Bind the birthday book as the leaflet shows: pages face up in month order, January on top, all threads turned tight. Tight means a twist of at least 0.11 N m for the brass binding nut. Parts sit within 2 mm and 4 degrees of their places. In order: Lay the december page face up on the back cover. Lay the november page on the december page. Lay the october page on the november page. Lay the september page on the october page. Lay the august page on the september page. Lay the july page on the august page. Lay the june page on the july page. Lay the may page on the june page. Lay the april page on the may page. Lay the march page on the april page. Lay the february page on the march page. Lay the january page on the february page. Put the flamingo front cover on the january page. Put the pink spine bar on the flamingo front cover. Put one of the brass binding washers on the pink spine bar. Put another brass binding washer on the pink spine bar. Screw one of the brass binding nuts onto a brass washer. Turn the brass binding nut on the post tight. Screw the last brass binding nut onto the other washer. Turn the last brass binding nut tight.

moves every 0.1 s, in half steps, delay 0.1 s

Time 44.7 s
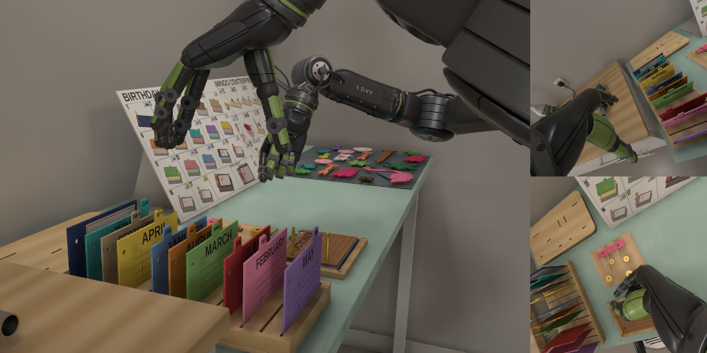C513 R499553494480549415461575553001t515535624i516559626m506544574r490540565l479540559e590534541 L489521391500600500596500471096t515512623i521394624m504394625r487393622l472396602e533498314

R444500462509488552500l500499501
R444502462509488552500
R443502463507488553500
R444502465507488553500
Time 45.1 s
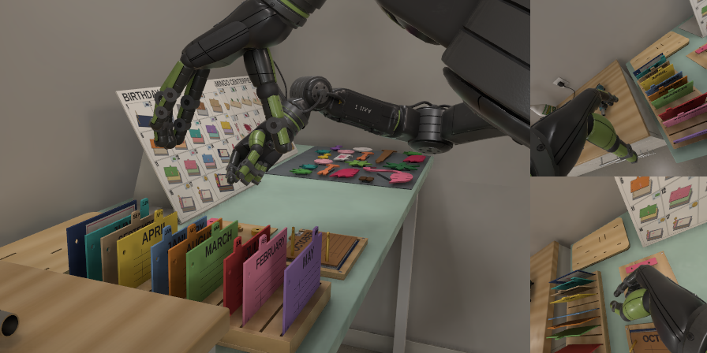C513 R486553486470546416431550552001t515535624i516559626m506544574r490540566l479539560e588540538 L489521391500600500596500471096t515512623i521394624m504394625r487393622l472396602e533498314

R442504466509488552500
R441506464509488552500
R440512455509488548500
R443522447507490542500
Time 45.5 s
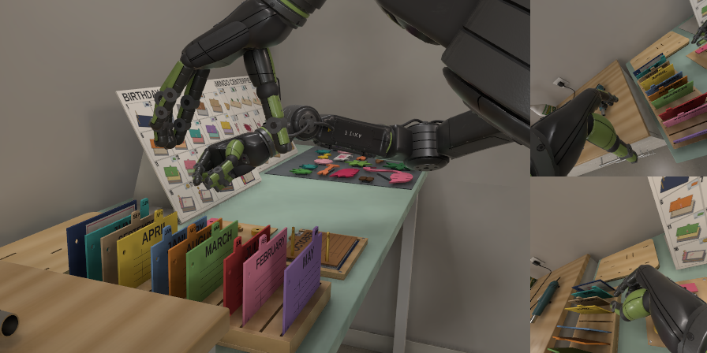C513 R473554478463538416413516546001t515535624i516559626m506544574r490540566l479539560e584548533 L489521391500600500596500471096t515512623i521394624m504394625r487393622l472396602e533498314

R453530441505494529500
R466536443502498515500
R478530457
R487520473
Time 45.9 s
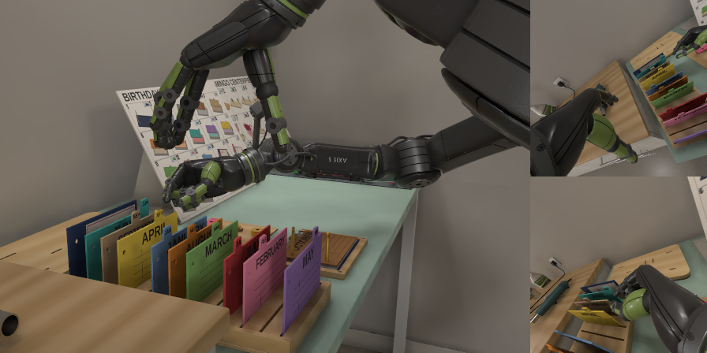C513 R463559468460534415409499542001t515535624i516559626m506544574r490540566l479539560e576555523 L489521391500600500596500471096t515512623i521394624m504394625r487393622l472396602e533498314

R495508487
hold
hold
R503498501
hold
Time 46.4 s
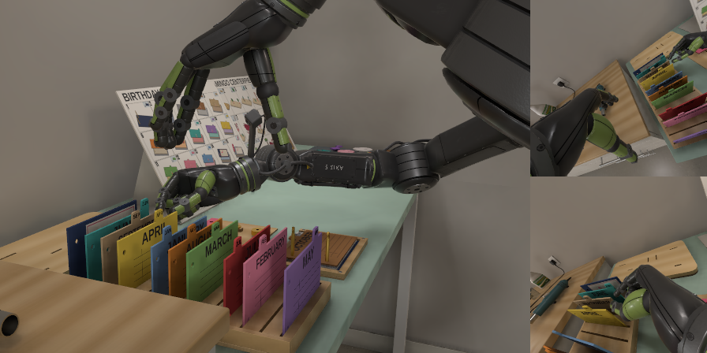C513 R461562464460534415409499542001t515535624i516559626m506544574r490540566l479539560e574556519 L489521391500600500596500471096t515512623i521394624m504394625r487393622l472396602e534498314

R503498501
R504498503
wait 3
R499500494
R496504489
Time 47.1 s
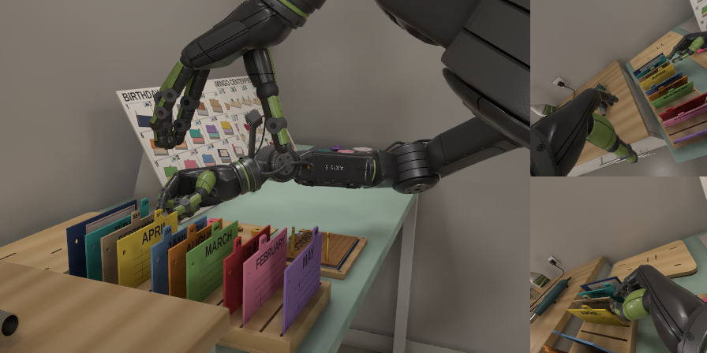C513 R462562464460534415409499542001t515535624i516559626m506544574r490540566l479539560e574556520 L489521391500600500596500471096t515512623i521394624m504394625r487393622l472396602e534498314

R496506484
R497504486
R496502489
R498502492t500504501i500494500
